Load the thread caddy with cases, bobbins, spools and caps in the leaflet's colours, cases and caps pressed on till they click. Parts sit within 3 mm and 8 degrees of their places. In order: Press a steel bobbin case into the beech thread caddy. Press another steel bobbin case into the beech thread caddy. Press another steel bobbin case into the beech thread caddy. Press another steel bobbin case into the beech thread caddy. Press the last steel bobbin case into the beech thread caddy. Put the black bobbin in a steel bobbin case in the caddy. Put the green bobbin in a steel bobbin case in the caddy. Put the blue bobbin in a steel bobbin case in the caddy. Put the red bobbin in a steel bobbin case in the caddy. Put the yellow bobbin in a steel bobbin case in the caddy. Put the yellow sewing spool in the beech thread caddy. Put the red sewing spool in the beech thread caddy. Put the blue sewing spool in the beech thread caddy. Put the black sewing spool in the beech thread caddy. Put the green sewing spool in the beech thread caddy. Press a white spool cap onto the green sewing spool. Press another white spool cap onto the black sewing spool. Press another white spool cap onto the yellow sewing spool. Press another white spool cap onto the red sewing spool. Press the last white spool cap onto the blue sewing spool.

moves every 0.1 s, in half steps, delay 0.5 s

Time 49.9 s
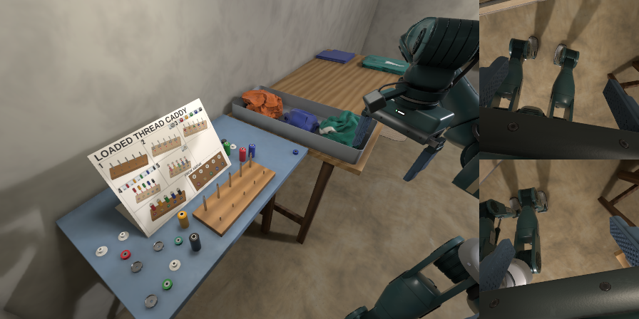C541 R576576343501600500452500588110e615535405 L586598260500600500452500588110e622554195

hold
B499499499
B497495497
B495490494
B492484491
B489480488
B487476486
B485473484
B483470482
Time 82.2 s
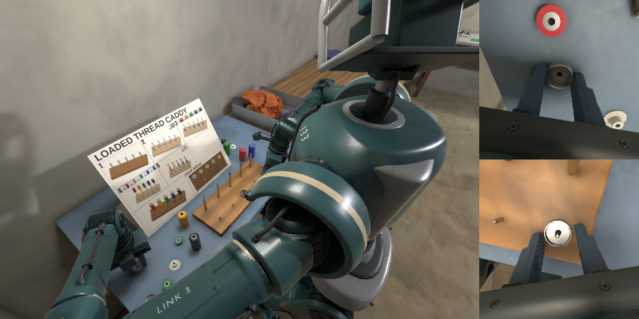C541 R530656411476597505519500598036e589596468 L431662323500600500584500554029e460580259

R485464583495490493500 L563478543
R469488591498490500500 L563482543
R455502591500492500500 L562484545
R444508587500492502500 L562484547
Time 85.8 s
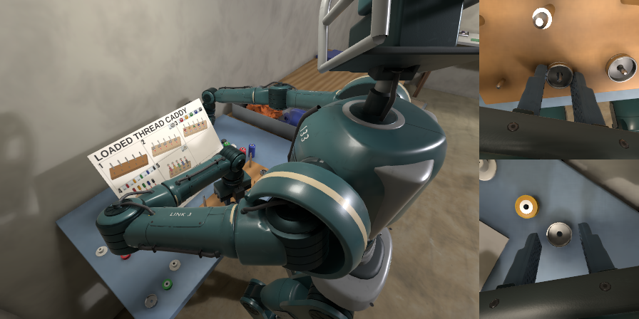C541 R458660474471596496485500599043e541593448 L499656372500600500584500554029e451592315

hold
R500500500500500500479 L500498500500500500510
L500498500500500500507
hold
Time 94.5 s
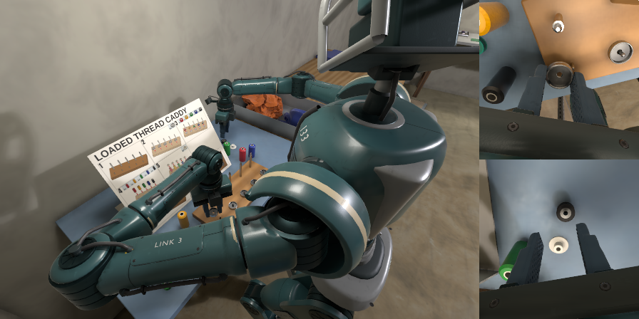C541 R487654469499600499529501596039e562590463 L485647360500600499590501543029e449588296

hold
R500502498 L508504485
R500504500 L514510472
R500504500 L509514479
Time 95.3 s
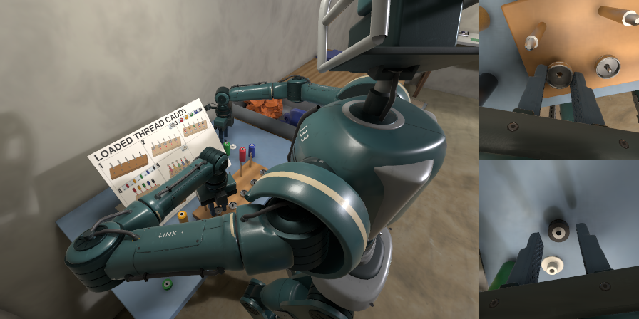C541 R487659470500600500530500595039e561591462 L487650362500600500589500545029e449588298

R500506498500500500494 L500520500
R500506500 L500508500
R498508502 L500498500500500498500
L500496500
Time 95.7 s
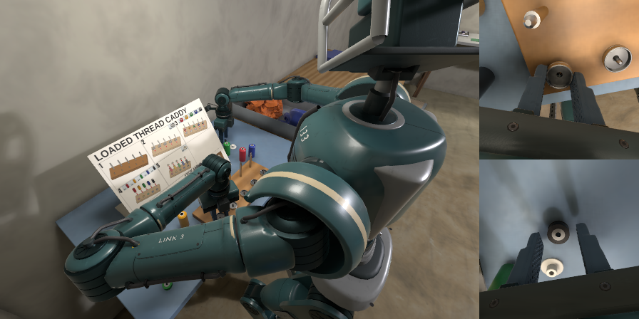C541 R487660470500600500530500595039e561592462 L488654359500600499589501545029e449590296

hold
hold
hold
hold
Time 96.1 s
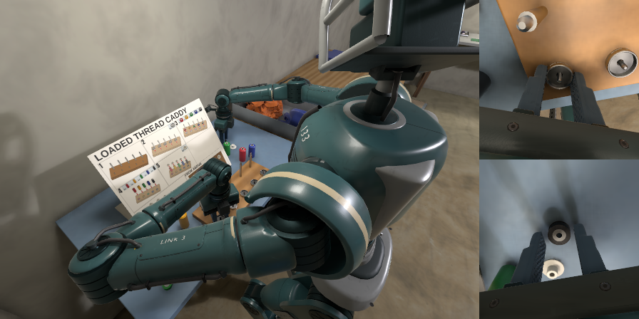C541 R487662470500600500530500595033e560592461 L489656359499600500589501545029e449592296

L500500500
hold
hold
hold
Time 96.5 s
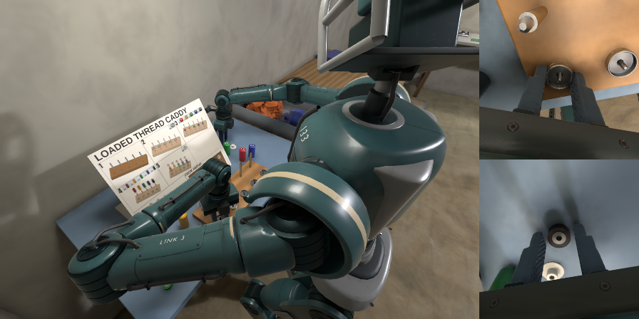C541 R486662470500600500530500595033e560593461 L489656359500600500589500545029e450592295

R500500500500500500484 L500500500500500500510
L500500500500500500508
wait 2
R502488498 L500490498500500500503
R509460495500500500492 L499464496
R520436487 L490446486500498500500
R538426473 L473444462500496500500
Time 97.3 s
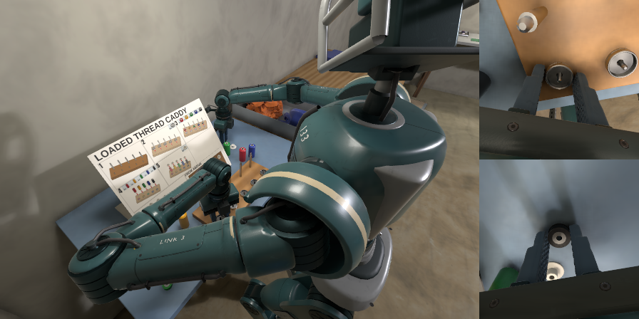C541 R486662470500600500530500595025e560592461 L488656359499600500589501545037e449592296

R555434455 L460452440
R567454441500498498500 L453462429500496500500
R574472431e560486518 L450472426
R577482428e557490514 L448484424498496498500
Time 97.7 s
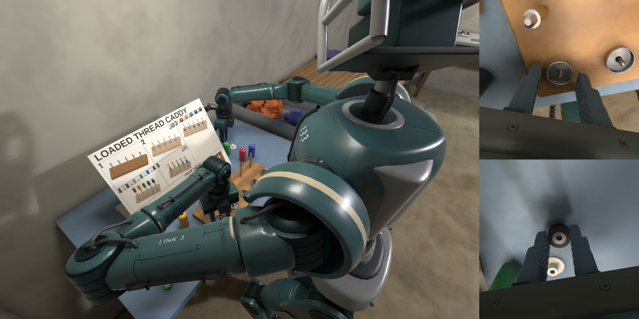C541 R487658469500600500530500595024e562591462 L488653359500600500589500545040e449590295

R575484424e549494509 L448492424498496500500
R573488421e544496506 L448500424500496500500
R572492419e534498503 L448510424500496500500
R564498416e522502501 L450522426500496500500
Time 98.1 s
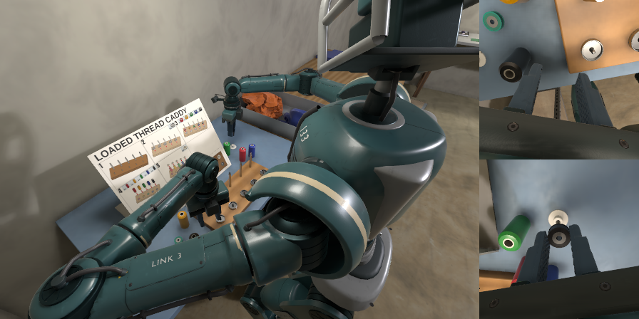C541 R498645460499600501529500596024e573586467 L480642347500600500588500548040e451583278

R555508411 L451534433500496500500
R537526406 L456552439498496500500
R519540410500500498500 L466562453498496502500
R502544424 L478564471500496502500
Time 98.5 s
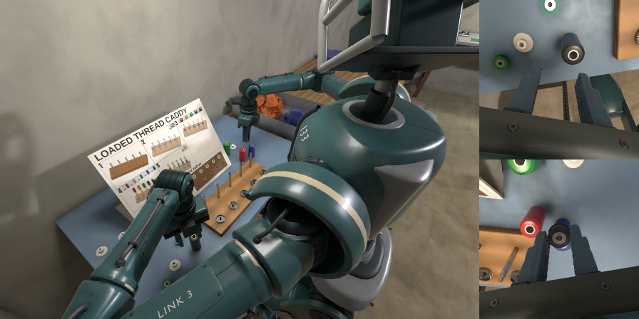C541 R514641444499600501529500596024e585584470 L469640331500600500587499550040e462577256

R495538445 L490552486
R496522471498500500500 L499528496
L500506500
hold
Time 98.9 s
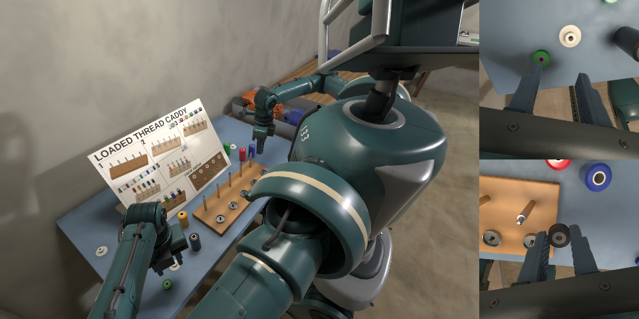C541 R526642425499600500529500596024e587587470 L458647315501600500585499553040e473575244

hold
hold
R511506495 L500502500
R521512493 L500504500
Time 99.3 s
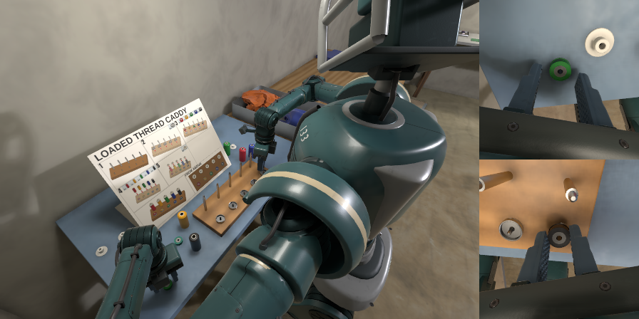C541 R526650412500600500529500596024e578593467 L455658311500600500584500554040e473576243

R517514496 L500506500
R506514499 L500506502
R502514500 L500506502
R500514500 L500508500500500500494
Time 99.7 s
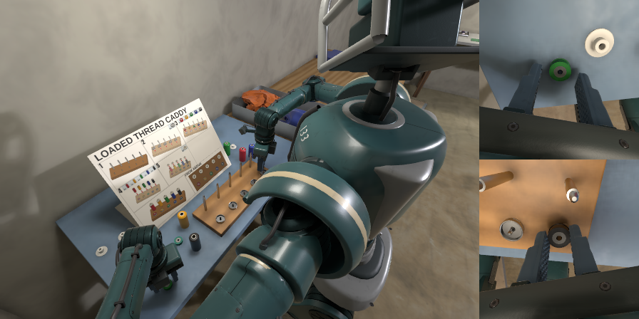C541 R526650412500600500529500596024e578593467 L455658311500600500584500554040e473576243

R500512500 L502508498
R500508500 L502508500
R500504500 L500504500
hold
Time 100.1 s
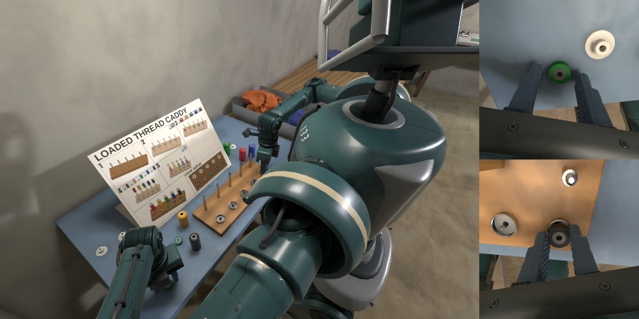C541 R529653411500600500529500596024e580595467 L455659311500600500584500554040e473576244

hold
hold
R500502500500500500510 L500500500500500500484
R500502500500500500507
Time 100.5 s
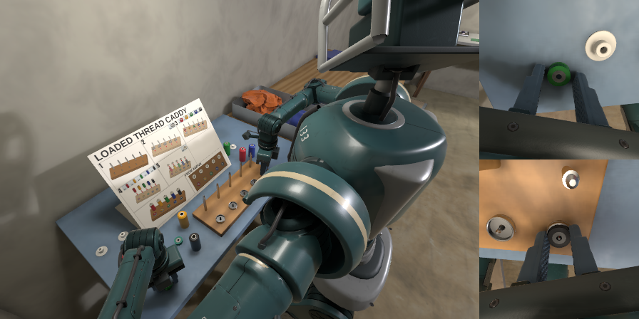C541 R529655411500600500529500596024e580596467 L455661311500600500584500554034e472577244

hold
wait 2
L500500500500500500492
R500492500 L503484505
R502480502 L509458509
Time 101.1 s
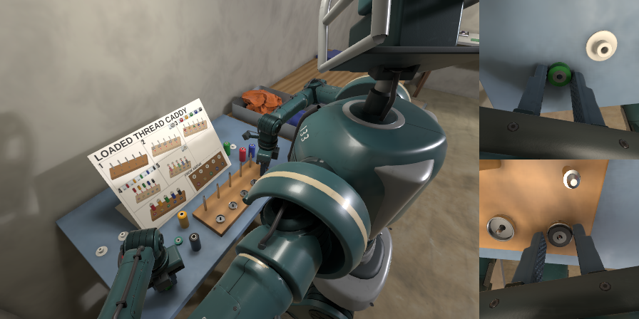C541 R529655411500600500529500596031e580596467 L455661311500600500584500554025e473577244

R511472512500500500508 L522438519
R525474526 L538430535
R535482537 L551438553
R541492542 L559454567
R542498544e572476506 L560470575e440514570
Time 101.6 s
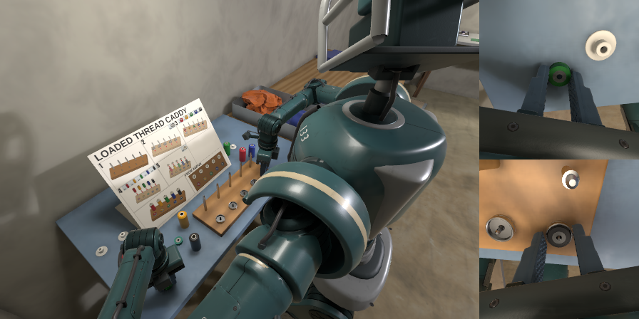C541 R529655411500600500529500596031e580595467 L456659312500600500584500554024e473576244

R542502546e574474502 L560478579e433510590
R542504546e575476496 L557480583e433514604
R542506544 L555484584e442514615
R542508544 L555486586e451512624
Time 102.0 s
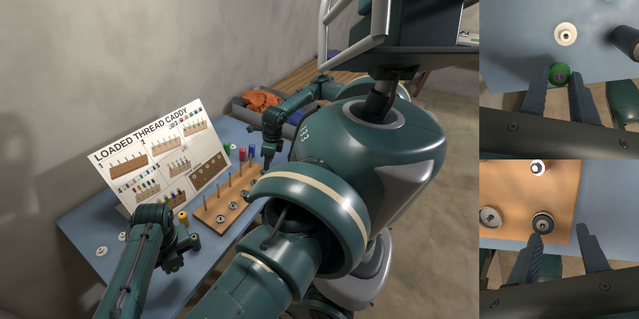C541 R535649418500600500529500596039e592590469 L465644321500600500584500554024e468577249

R542508544 L552486588500500500500
R544508544502500500500 L550488588
R546508545 L552492590
R545510542 L550500590
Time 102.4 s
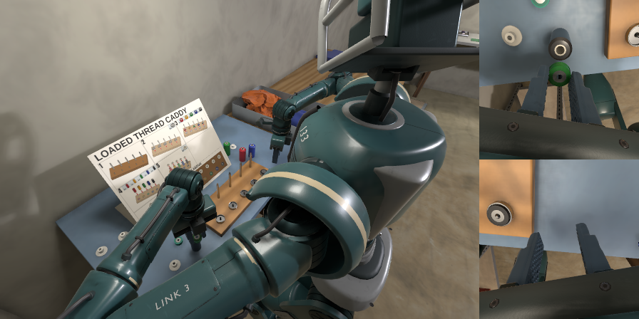C541 R544650427500600500529500596039e609585469 L478639339500600500584500554024e454580271

R545512541 L550508590
R545514539 L549520587
R545514537 L545534583
R540516532 L538546574
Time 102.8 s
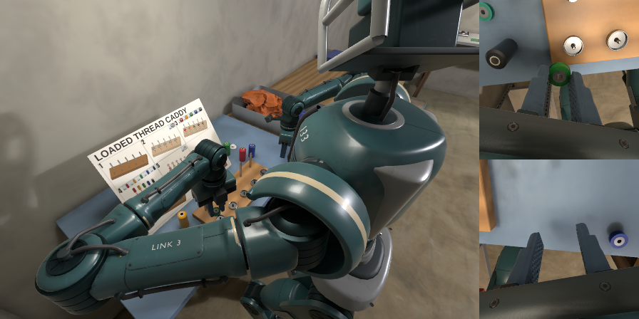C541 R554651437500600500529500596039e624580464 L490636358500600499584500554024e448582300

R528520520 L528552558e525524556
R514516512 L517544539
L506522515
R502500500
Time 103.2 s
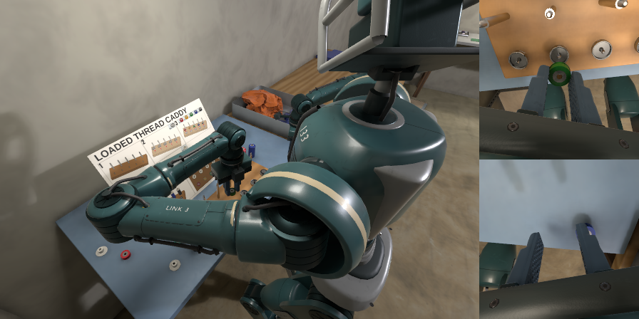C541 R562654445500600500529500596039e633576460 L499638375500600499584500554024e450585319

hold
L500500500
R498502500 L505502495
R498504500 L511508481
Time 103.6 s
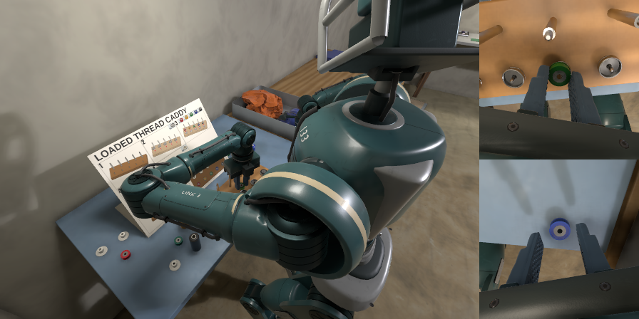C541 R569658450500600500529500596039e638574456 L506649389500600500584500554024e456591333

R500506500 L511512477
R500506500 L508514489
R500508500 L502514498
R500512500 L500514500
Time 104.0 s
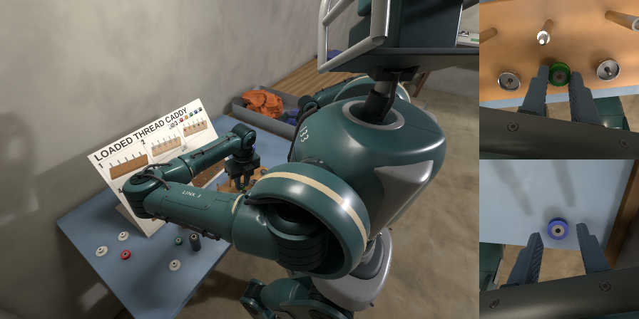C541 R569658450500600500529500596039e638574456 L506649389500600500584500554024e456591333

R500512498500502500494 L500512500
R500508498 L500510500
R500504500500500500500 L500508500
hold
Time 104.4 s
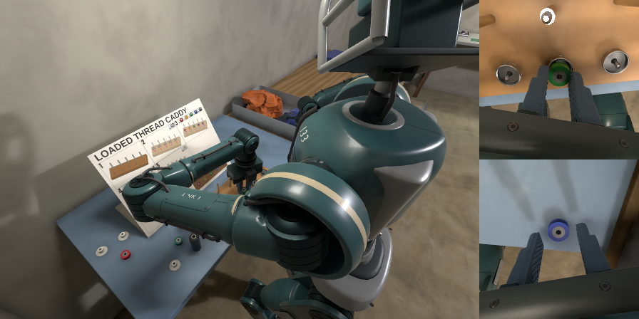C541 R569659450500600500529500596039e638574457 L508651385500600500584500554024e456592332

hold
hold
hold
hold
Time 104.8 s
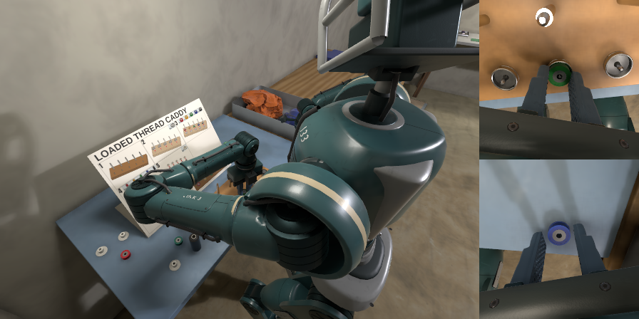C541 R569661449500600500530500595033e637575457 L508654385500600500584500554024e456594332

R498500500500500500484 L500500500500500500510
L500500500500500500507
R500500500
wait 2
R500500500500500500492
R497494495 L493490493500500500509
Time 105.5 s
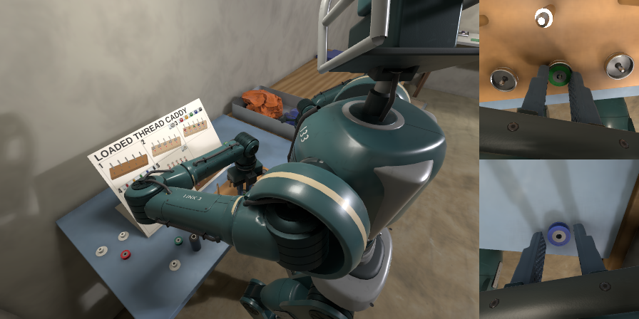C541 R569661449500600500530500596032e637575457 L508654385500600500584500554027e456594331

R489484490 L482470481
R479476479 L467460463
R466472465 L447466444
R457472458 L432476434
R452472455 L429486432e476474394
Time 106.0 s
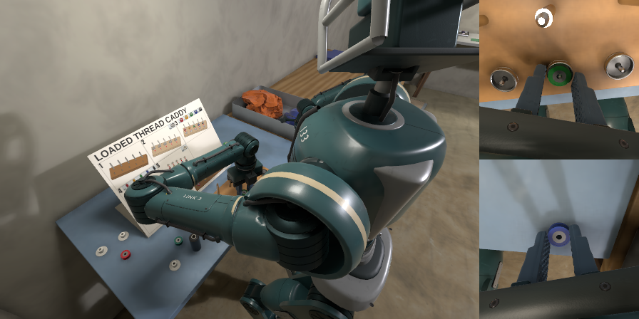C541 R569661449500600500530500596024e637575457 L508654385500600500584500554031e456594331

R452474455 L429494432e486476393
R452476455 L427500431e495482388
R452478453e428516524 L425504431e503484391
R452480453 L424506433
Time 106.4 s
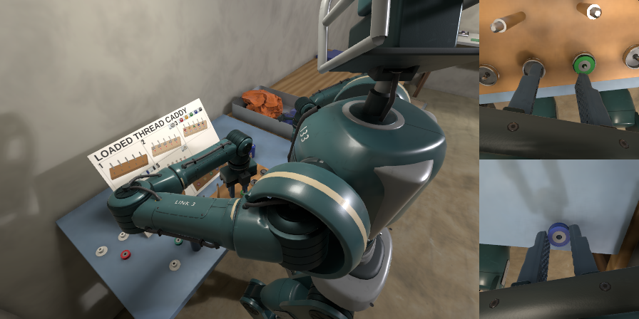C541 R563656444500600500530500595024e632578461 L499647376500600500584500554040e450588315

R452482453 L424508437
R452486453498500500500 L421510441
R450490453 L417508446
R448492452 L414508450
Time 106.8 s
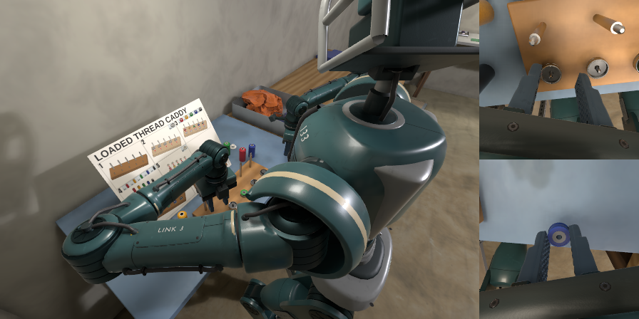C541 R552650434500600501530500595024e617582467 L483646361500600500584500554040e448584291

R448496450 L409510457500500500500
R448500450 L406510465
R448502452 L405510473
R448504452 L402510480
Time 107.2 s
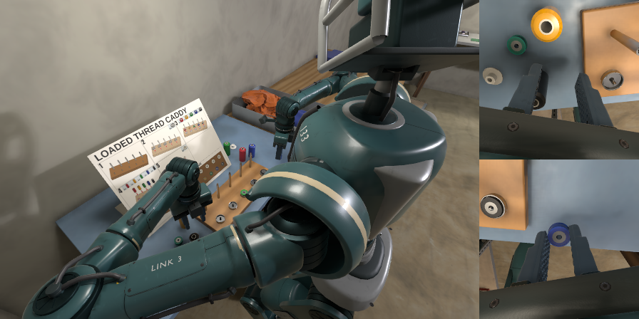C541 R543647425500600500530500595024e603585469 L468647349500600500584500554040e452582276

R450506453e422510477 L401514486e492496515
R450510453 L402518491
R455512458 L419524487
R466514469498500500500 L453534477
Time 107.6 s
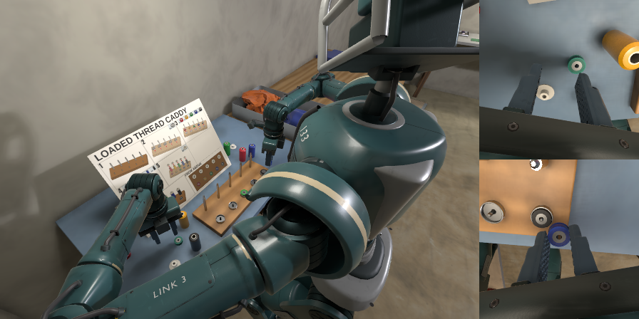C541 R532646414500600500530500595024e584590469 L448649339500600500584500554040e456580265

R480510481 L481530479
hold
R498502498 L498502498
L500500500
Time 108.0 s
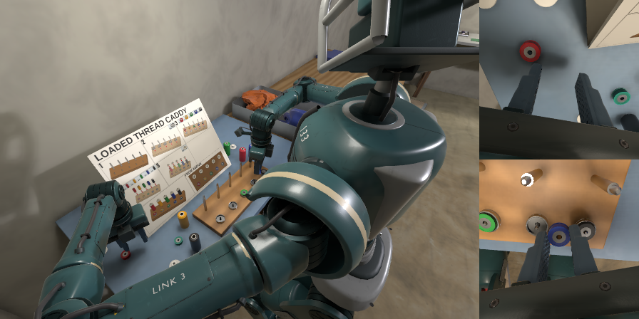C541 R520647404500600501530499595024e566593464 L426652335500600500584500554040e455580268

R500500500
R508502499
R521508497 L500502500
R521514495 L500504500
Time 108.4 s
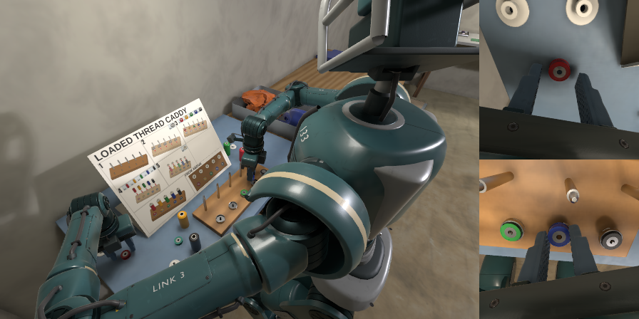C541 R515649399500600500530500595024e560595460 L420658331500600500584500554040e455582268

R510514497 L502506502
R502514498 L500508500
R500514500 L500508500
R500512500 L500508500500500498494
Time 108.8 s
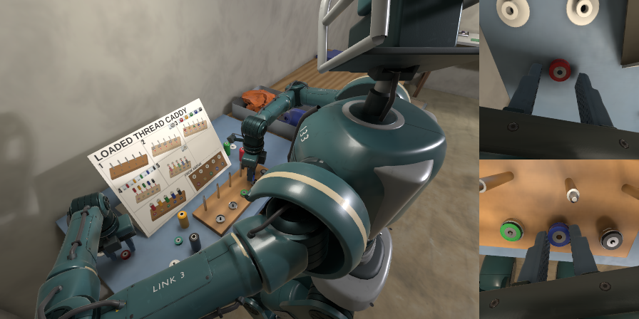C541 R517650399500600500530500595024e561596461 L420658331500600500584500554040e455582268

R500512500 L500508500
R500508500 L500506500
R500504500
hold
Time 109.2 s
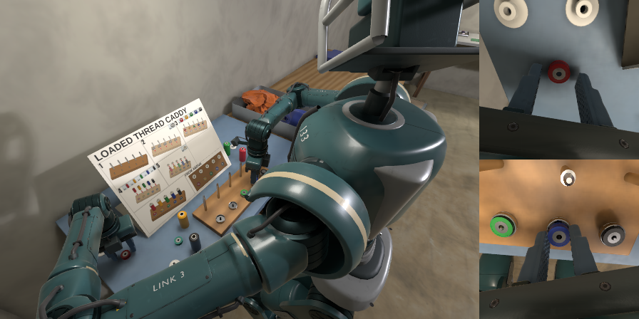C541 R519653398500600500530500595024e562597460 L420659332500600500584500554040e455582269

hold
hold
hold
R500502500500500500510 L500500500500500500484
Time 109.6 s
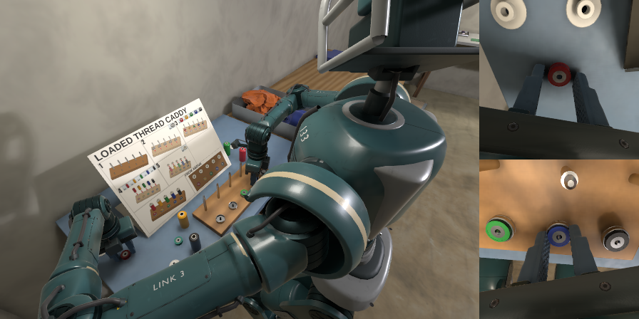C541 R519655398500600500530500595024e562598460 L420661332501600500584500554034e455583269

R500502500500500500508
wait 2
R500484500500500500508 L504496501
R502456500 L510486501500500502491
R505430507 L522480505
R505412519 L539482507
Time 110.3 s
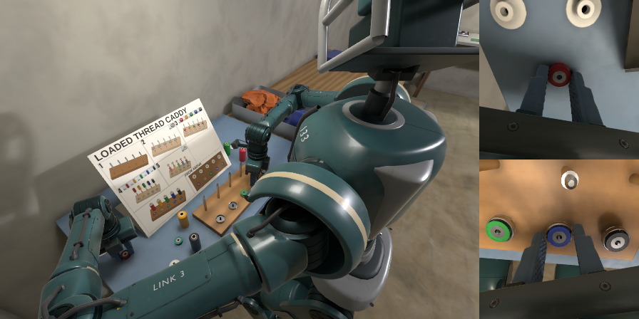C541 R519655398500600500530500595032e562599460 L420661332501600500584500554025e455583269

R500418542 L549486511
R493438568e541450528 L553486511
R484462587 L557486514
R475482593 L556488516
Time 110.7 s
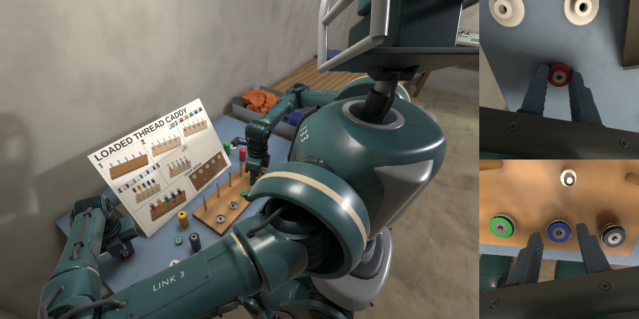C541 R519651398500600500530500595040e562597461 L421659332500600500584500554025e455583268

R467494596502498502500 L554490516
R457498595501494508500 L554490518
R449498590502492512500 L554490522
R444498587504492515500 L553492523e492496515
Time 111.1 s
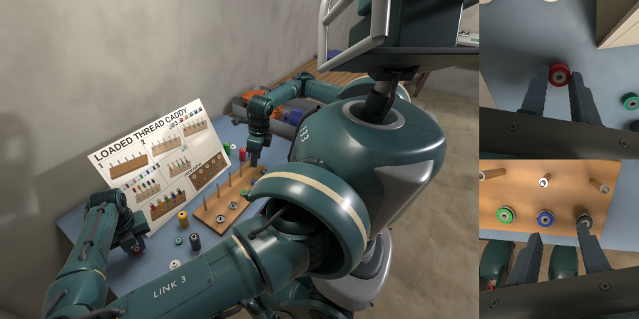C541 R518633410500600500530500595040e570585467 L432655334499600500584501554025e456581265

R440498585504492515500 L553494525
R436498584502492514500 L551492527
R434500582502490514500 L551492527
R431500577504490515500e478498495 L550492529
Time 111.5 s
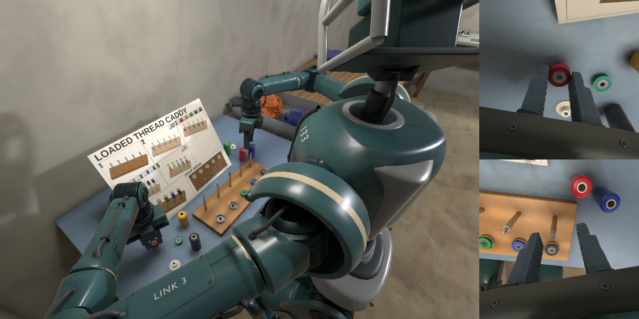C541 R512632428498600500528501596040e576584469 L443653337500600500584500554025e456581265

R427502575504492515500e471494494 L550494529
R423506572504492517500 L550494529
R419516563504492517500 L550494531
R414528551504492515500 L548494531e488502547
